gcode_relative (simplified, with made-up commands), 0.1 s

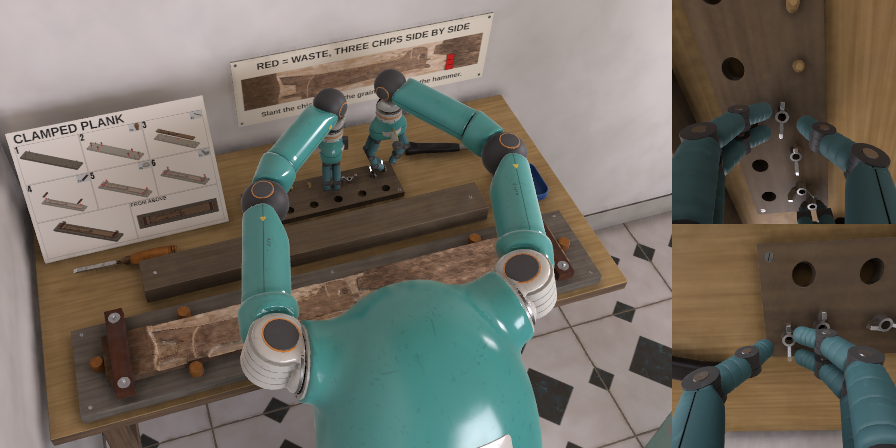R 655 -178 20, 0 -1 -100, -1 100 -1, 18, tips 0 -18 146, 12 16 147, -12 17 147. L 636 -29 18, 0 1 -100, 98 -19 0, 22, tips 0 20 146, 12 -19 147, -12 -19 147. Base. Camera -580 344 1376, 61 -20 -77, -30 -95 0

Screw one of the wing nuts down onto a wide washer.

T1 G91 G1 X-0.2 Y0.3 Z-4.7 A0.0 B0.0 C0.0 S17.8
T2 G91 G1 X-0.2 Y0.0 Z-4.0 A0.0 B0.0 C0.0 S22.0
